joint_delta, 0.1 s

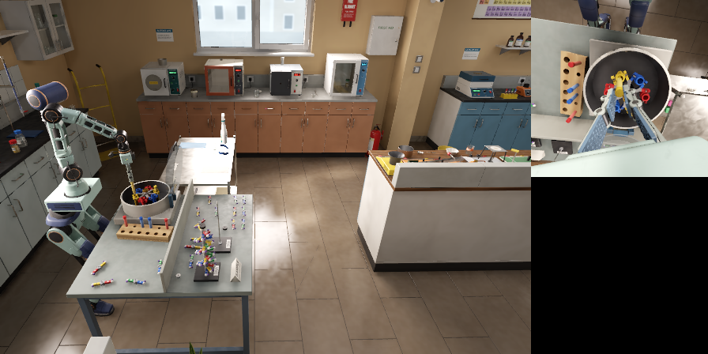R joints -39 -4 -26 128 -2 55 -8, 344 68 284, 1 0 -100, -38 93 0, 18. Torso joints 339. Base. Camera 1115 -1753 1351, 4 86 -51, 100 -4 1

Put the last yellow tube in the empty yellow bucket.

R500504501503502493500495 B500500500
